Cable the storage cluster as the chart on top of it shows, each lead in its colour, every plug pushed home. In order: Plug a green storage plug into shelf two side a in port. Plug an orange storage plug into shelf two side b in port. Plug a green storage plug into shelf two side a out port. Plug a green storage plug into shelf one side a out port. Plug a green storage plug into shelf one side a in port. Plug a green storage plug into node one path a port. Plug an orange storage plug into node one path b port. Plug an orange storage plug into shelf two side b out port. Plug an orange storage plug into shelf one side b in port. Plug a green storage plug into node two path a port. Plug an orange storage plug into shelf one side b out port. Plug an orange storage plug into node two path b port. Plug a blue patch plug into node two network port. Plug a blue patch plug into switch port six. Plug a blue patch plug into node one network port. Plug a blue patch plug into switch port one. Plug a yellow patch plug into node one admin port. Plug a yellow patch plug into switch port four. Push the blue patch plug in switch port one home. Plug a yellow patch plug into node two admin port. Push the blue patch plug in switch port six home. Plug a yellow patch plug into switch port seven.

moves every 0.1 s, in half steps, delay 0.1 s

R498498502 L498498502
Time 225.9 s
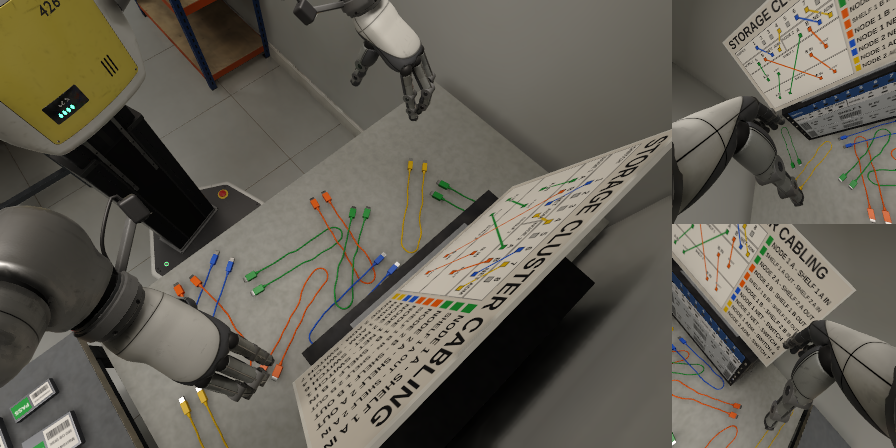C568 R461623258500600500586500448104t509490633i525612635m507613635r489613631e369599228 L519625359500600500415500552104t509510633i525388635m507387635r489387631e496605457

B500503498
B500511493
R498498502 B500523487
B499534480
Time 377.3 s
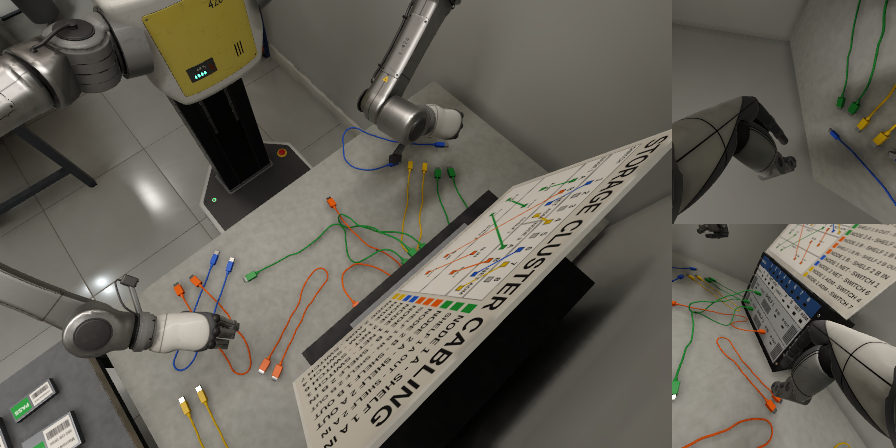C568 R439692269525597504597475495014t515529634i517572636m507547580r489544571e337607304 L561686392508570571401497514012t515469634i516429636m507453580r489457571e551598432

L502498500496498494500
L502498502
hold
hold
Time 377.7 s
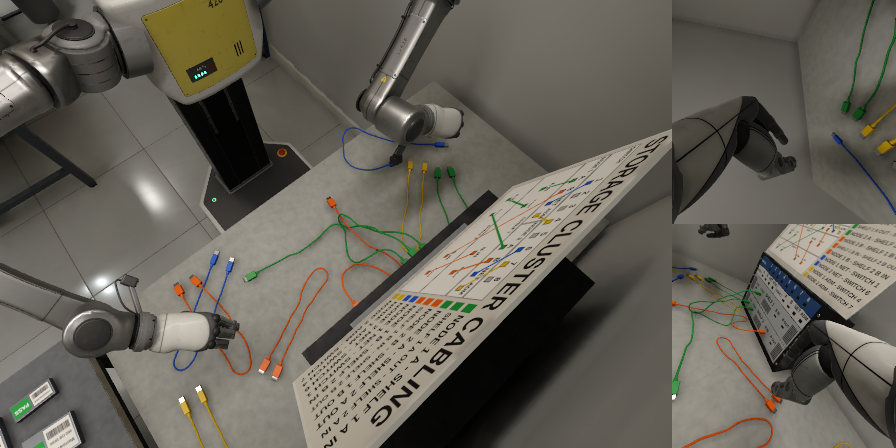C568 R439692269525597504597475495014t515529634i517572636m507547580r489544571e337607304 L561686392509570570401500513012t515469634i516429636m507453580r489457571e551598431

L500502502t500501500
L504516496t500502500i500499500
L510532490
L518556482
L526574474
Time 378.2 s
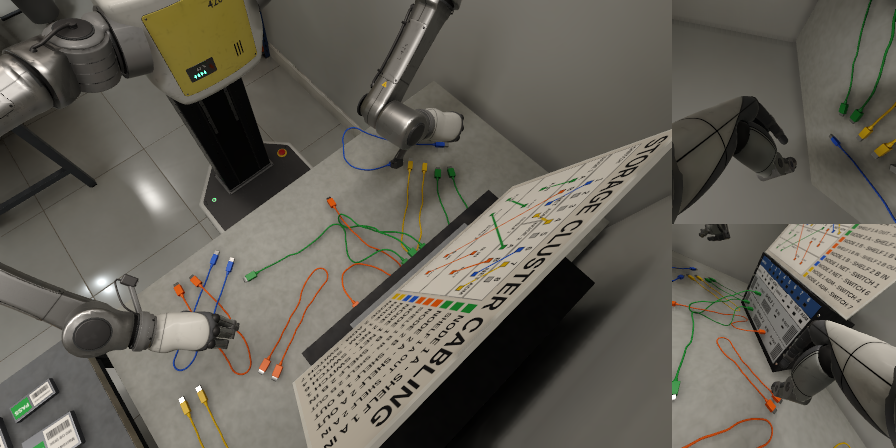C568 R439692269525597504597475495014t515529634i517572636m507547580r489544571e337607304 L562689391509570570401500513014t515471634i516428636m507453580r489457571e551600429

L532592468498500500500e495570452
L534600466e491578450
L530592468e489580454
L526578472e487568462
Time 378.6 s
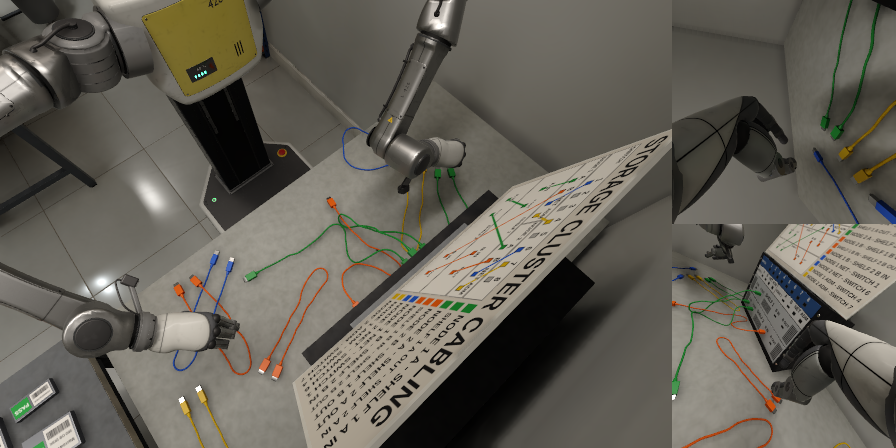C568 R439692269525597504597475495014t515529634i517572636m507547580r489544571e337607304 L568708383508570571401500512014t515471634i516428636m507453580r489457571e550614420

L518558482
L512538490
L506518496
L502506500
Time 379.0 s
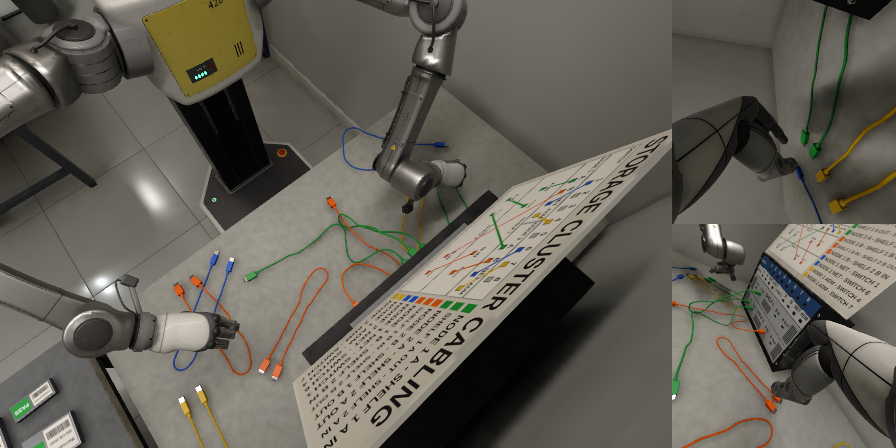C568 R439692269525597504597475495014t515529634i517572636m507547580r489544571e337607304 L573721378509570570401500512014t515471634i516428636m507453580r489457571e548625414

L500500502
hold
L500502504t500499500i500502500
L502516512t500496500i500504499
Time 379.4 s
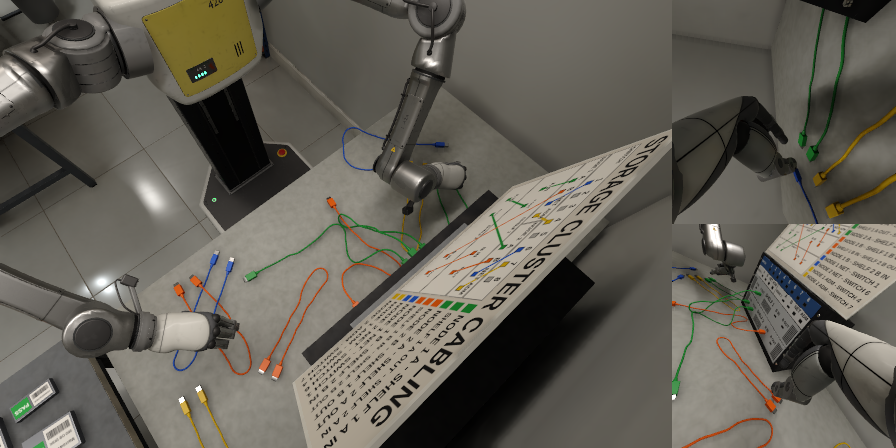C568 R439692269525597504597475495014t515529634i517572636m507547580r489544571e337607304 L573722378509571570401500513014t515471634i516428636m507453580r489457571e548626414

L502532522t501488498i502512497m500500498r500500498
L504546528t500499500i500501500m499500500r500500501
L504554530500502500500m500500501r500500501
L502548522i499494501m500500501r500500501
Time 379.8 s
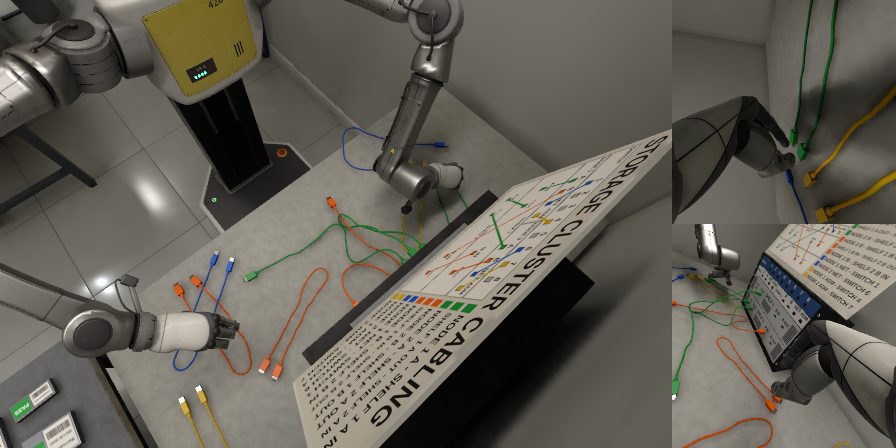C568 R439692269525597504597475495014t515529634i517572636m507547580r489544571e337607304 L574730382509571570401500513005t516465633i517434635m507453579r489457571e549630416

L502536510
L500518504
hold
Li500499501
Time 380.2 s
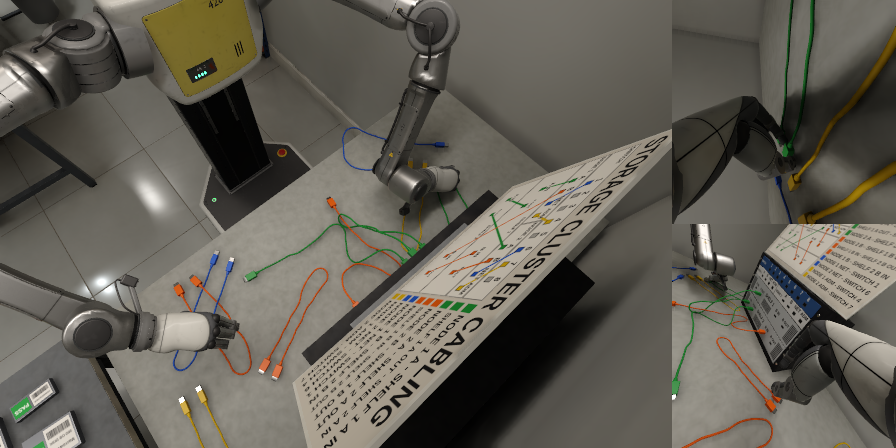C568 R439692269525597504597475495014t515529634i517572636m507547580r489544571e337607304 L574737384510571570401500514011t515469634i516430635m507453580r489457571e549636416

hold
Lt501494499i501504499
Lt501484496i502514496m500500497r500500497
Lt503475492i504523492m500500496
Lt502476491i504523491r500500497
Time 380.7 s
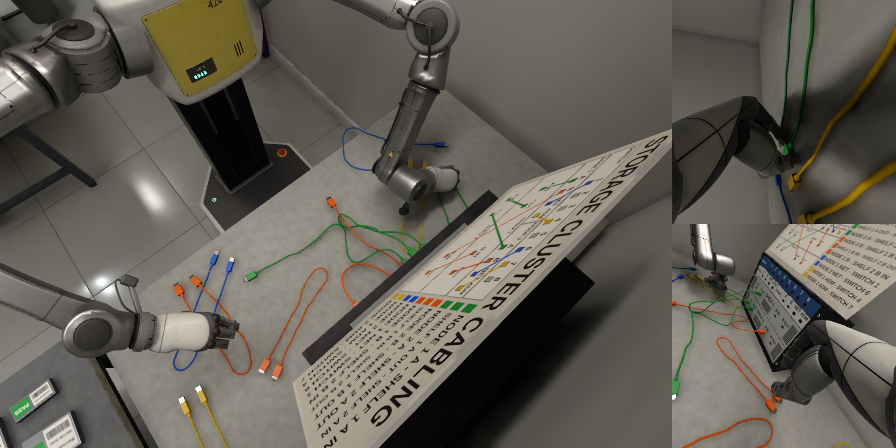C568 R439692269525597504597475495014t515529634i517572636m507547580r489544571e337608304 L574737384510571570401500514005t516465633i517435634m507453578r489457570e549636416

L502498502t503475491m500500497r500500497
L502488502t502476491m500500497r500500497e498490496
L500476504t502476491m500500497r500500497e500480498
L500468504t501483494i502514495m500500497r500499497
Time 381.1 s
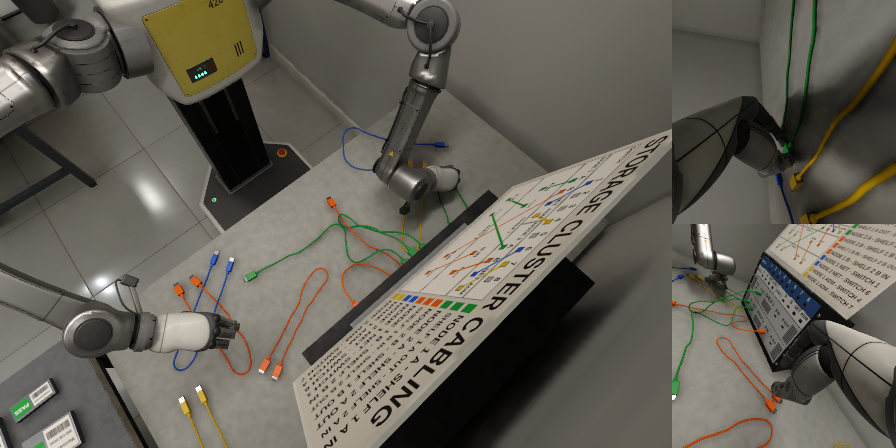C568 R440692269525597504597475495014t515529634i517572636m507547580r489544571e337607304 L574735384510571570401500514003t516463633i517435634m507453574r489457566e549635416

L500470502t500491497i501507498m500500497r500499497
L498482502t500491497m500500497r500499497
Lt500491498m500500497r500499497
Lt500491497m500500497
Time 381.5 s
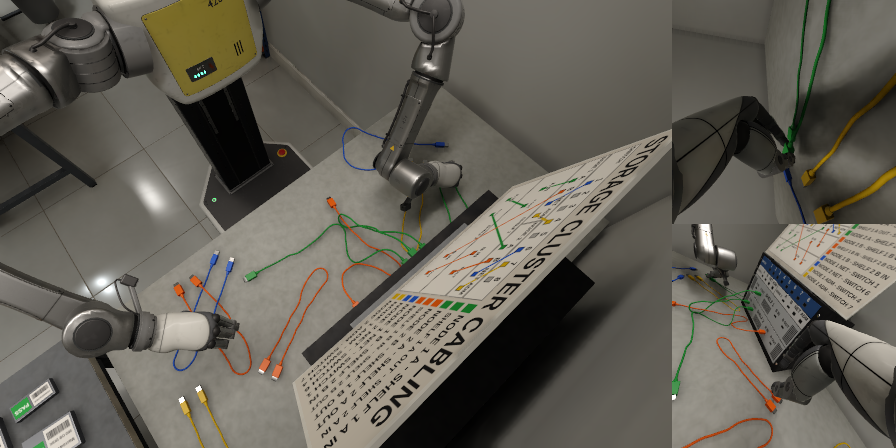C568 R439692269525597504597475495014t515529634i517572636m507547580r489544571e337607304 L574730384510571570401500514004t516463633i517434635m507452571r489456562e549631417

Lt500490497i501510497m500499497r500499499
Lt501490497r500498499
Lt500490497
L500488502t501487496i502513496
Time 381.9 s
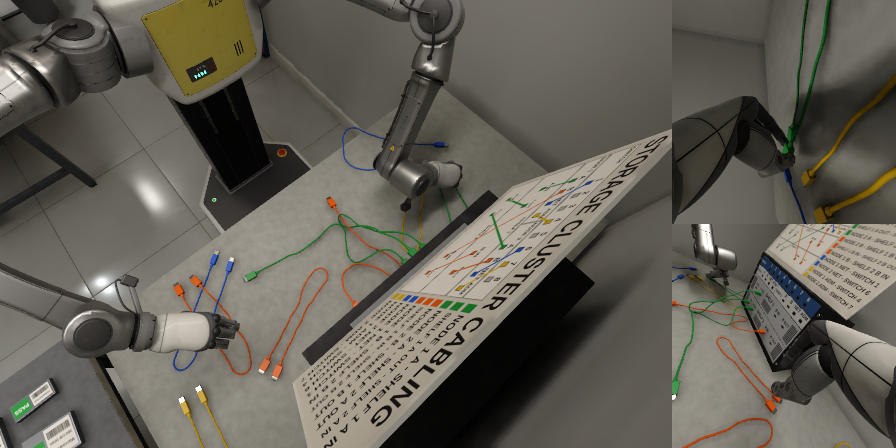C568 R439692269525597504597475495014t515529634i517572636m507547580r489544571e337607304 L574731384510571570401500514004t516463633i517434635m507452568r489454560e549631417

L500470502t501486496
L496460496500510500500t501486496
L488464486500524500500t501486496
L478472474500540500500t500487496i502514496e496468496
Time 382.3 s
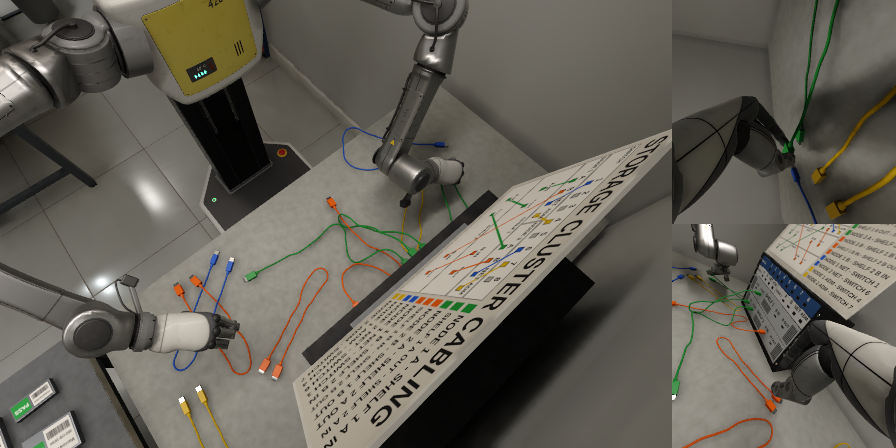C568 R439692269525597504597475495014t515529634i517572636m507547580r489544571e337607304 L573725383514571569402500519004t516463634i517434635m507452567r489453560e550627418

L469474462500554498500t500487496e494464494
L463474457500564500500t501485495i503516495e502478508
L461472455500570500500t501482494i503519493e512490524
L461472457498572500500t502478492i504522491e516500534
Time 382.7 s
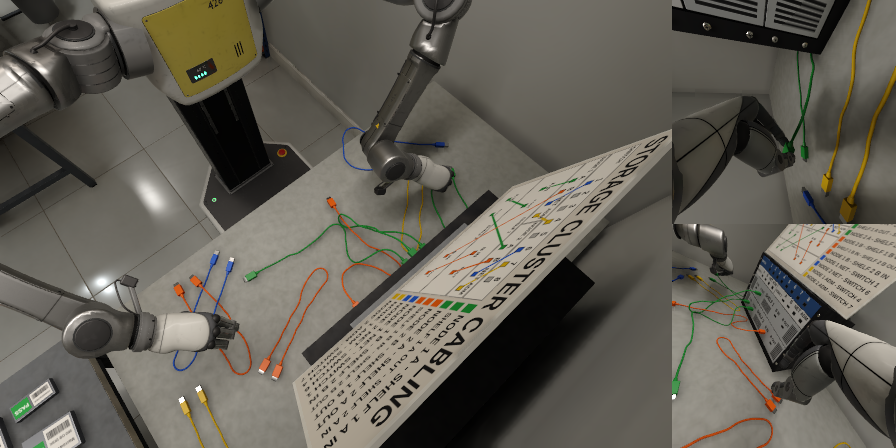C568 R439692269525597504597475495014t515529634i517572636m507547580r489544571e337608304 L568719373541570558418500558004t516463634i517434635m507452567r489453560e550620419

L463474459498572500500t502475490i504525489e519498540
L463474459500572500500t502472488i505528487e523502550
L465472458500572500500t503469486i506531485e521504552
L467474458498572500500t503469486e525506564
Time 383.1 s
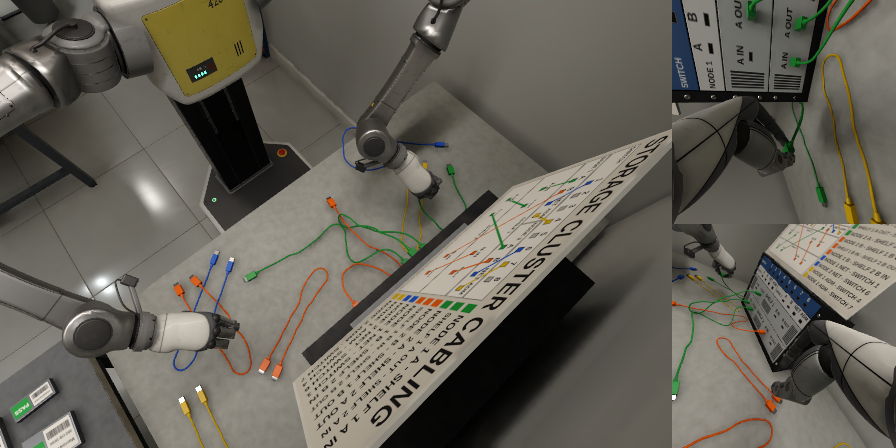C568 R439692269525597504597475495014t515529634i517572636m507547580r489544571e337607304 L560713362566570528460500592003t517462633i518434635m507452567r489453560e554619427

L469474458498572500500t503470486e523506566
L471472458498572500500t503470486e517494558
L471472458498572502500t503470486e513484554
L471472456498572502500t503470486e509488546
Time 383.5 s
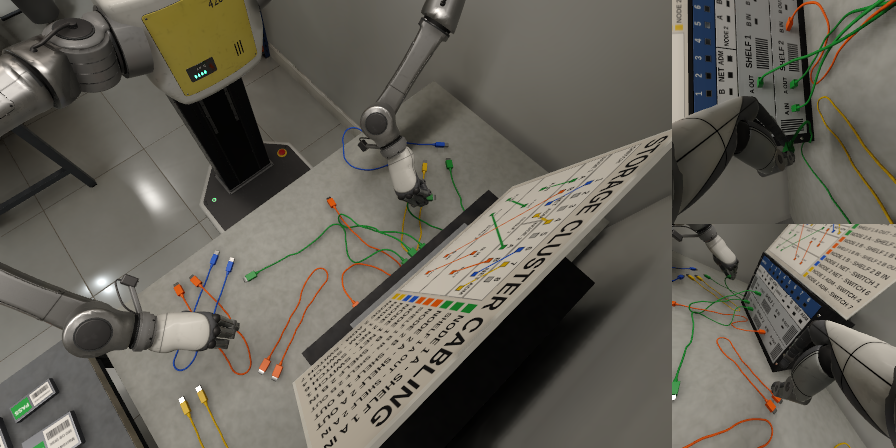C568 R439692269525597504597475495014t515529634i517572636m507547580r489544571e337607304 L553707351571569491512501599003t517462633i517434635m507452567r489453560e558618439

L473472456498572502500t503470486e509496544
L477472458498570502500t503470486e509512540
L479476462498566502500t503470486
L493484462500552502500t503470486
